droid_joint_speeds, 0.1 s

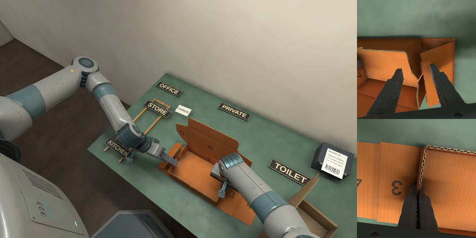R joints 79 38 -116 98 75 -60 56, 563 -225 15, 0 0 -100, -19 98 0, 2. L joints 71 31 -110 126 33 -62 125, 474 18 77, 32 -36 -88, -17 89 -43, 53. Torso joints 814. Base. Camera 287 -339 946, 35 46 -81, 71 -70 -9

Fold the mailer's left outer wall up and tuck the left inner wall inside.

[0.01, 0.00, 0.00, 0.01, 0.01, -0.01, 0.00, 1.00, 0.04, 0.23, -0.18, 0.01, 0.11, 0.08, -0.20, 0.72, -0.008, 0.000, 0.000, 0.00]
